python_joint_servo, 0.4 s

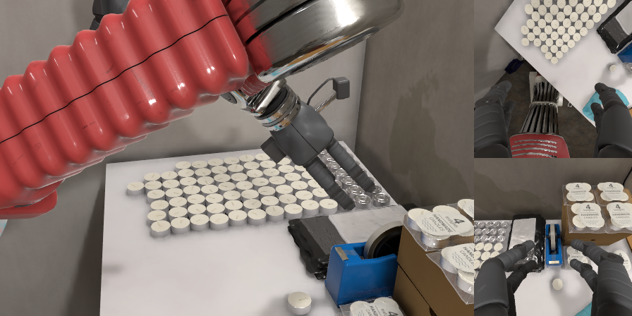R joints -20 127 19 127 -115 69 21, 519 -436 937, 47 -46 -75, -69 -72 0, 57, tips 19 -37 147, 18 36 146, -18 36 147, -18 -36 147. L joints 122 4 -87 82 -67 98 -10, 465 -77 1047, 0 0 -100, 0 -100 0, 126, tips 18 74 147, 18 -74 147, -18 -74 147, -18 74 147. Torso joints 319. Camera -117 -675 1323, 73 50 -47, 56 -83 -1
right.servo_j([-0.347, 2.218, 0.332, 2.209, -2.006, 1.199, 0.360])
right.gripper.move(0.057)
right.move_thumb(0.019, -0.037, 0.147)
right.move_index(0.018, 0.036, 0.146)
right.move_middle(-0.018, 0.036, 0.147)
right.move_ring(-0.018, -0.036, 0.147)
left.servo_j([2.123, 0.067, -1.514, 1.425, -1.172, 1.707, -0.173])
left.gripper.move(0.126)
left.move_thumb(0.018, 0.074, 0.147)
left.move_index(0.018, -0.074, 0.147)
left.move_middle(-0.018, -0.074, 0.147)
left.move_ring(-0.018, 0.074, 0.147)
torso.move(0.319)

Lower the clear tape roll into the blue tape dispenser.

right.servo_j([-0.323, 2.224, 0.338, 2.214, -1.975, 1.213, 0.345])
right.gripper.move(0.060)
right.move_thumb(0.019, -0.038, 0.147)
right.move_index(0.018, 0.038, 0.146)
right.move_middle(-0.018, 0.038, 0.147)
right.move_ring(-0.018, -0.038, 0.147)
left.servo_j([2.123, 0.068, -1.514, 1.427, -1.173, 1.706, -0.172])
